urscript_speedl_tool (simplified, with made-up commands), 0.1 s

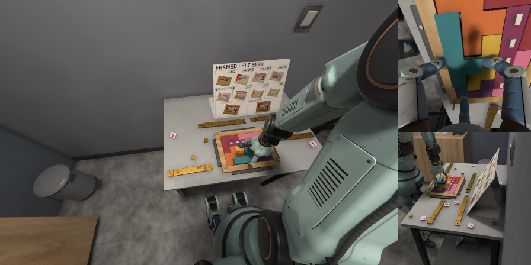R 264 615 253, 0 100 0, 46 0 89, 76, tips 0 -46 147, 40 23 146, -40 22 147. Base. Camera 656, 0 85 53, 100 0 0

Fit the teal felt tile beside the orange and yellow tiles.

speedl(in_tool([-0.002, 0.001, 0.017, 0.00, 0.00, 0.00]), a=5)
rq_move(146)
set_thumb([0.000, 0.000, 0.000])
set_index([0.000, 0.000, 0.000])
set_middle([0.000, 0.000, 0.000])
set_base([0.000, 0.000, 0.00])
